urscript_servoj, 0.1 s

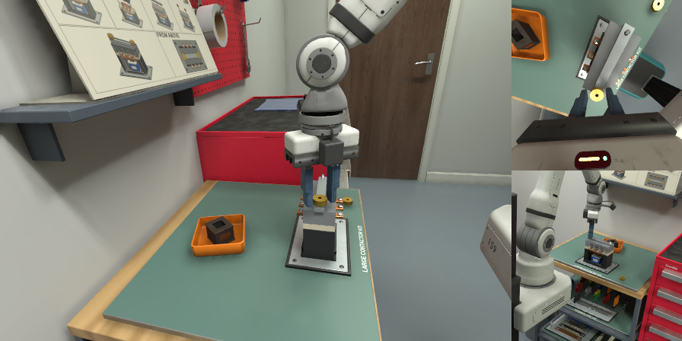R joints -3 15 124 0 41 -119, 470 24 953, 0 0 -100, -85 -53 0, 34. Torso joints 483. Base. Camera 429 458 1199, 31 -86 -40, -95 -31 -7
servoj([-0.0589, 0.2610, 2.1616, -0.0008, 0.7225, -2.0716])
rq_move(176)
set_torso([0.483])
set_base([0.000, 0.000, 0.0000])

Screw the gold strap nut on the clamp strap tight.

servoj([-0.0598, 0.2609, 2.1620, -0.0034, 0.7216, -2.5895])
